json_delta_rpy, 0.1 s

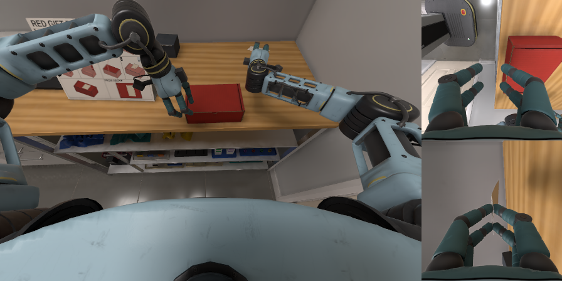R 716 -208 1002, 96 -24 -17, -15 9 -98, 0, tips 19 -4 131, 19 7 132, -19 8 130, -19 -4 130. L 411 78 1014, 0 -26 -96, 100 2 -1, 30, tips 19 23 131, 19 -23 131, -19 -23 131, -19 23 131. Base. Head 0 63. Camera 114 -2 1359, 46 0 -89, -1 -100 0

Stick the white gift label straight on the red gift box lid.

{"right": {"position": {"x": 0.5, "y": 0.7, "z": -0.2}}, "left": {"position": {"x": 0.4, "y": 0.7, "z": -0.2}}, "base": {"forward": 0.4, "left": 0.1, "turn_left": 0.0}}
